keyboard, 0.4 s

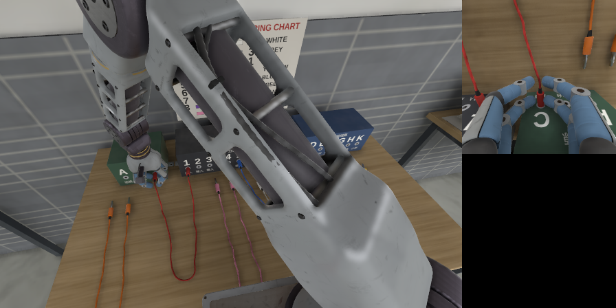R -260 578 425, -2 100 9, -98 0 -17, 11, tips 18 -14 146, 18 12 146, -18 15 146, -18 -14 146. Base. Head -10 47. Camera 637, 0 73 68, 100 0 0

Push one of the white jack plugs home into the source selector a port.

> d64 r30 s14 k1 q3 z16 thumb 0 -4 1 index 0 4 1 middle 0 4 0 ring 0 -4 0
